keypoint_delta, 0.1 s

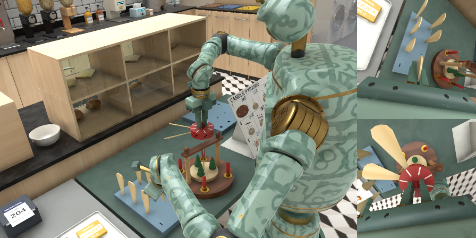R 47 586 1026, -1 100 0, 81 0 59, 17. L -118 696 788, -20 83 52, 60 -31 73, 2. Base. Camera 853, -3 48 88, 100 7 0

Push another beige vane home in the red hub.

R501499499511501514486501490 L494486507515490515523492522 B500500500
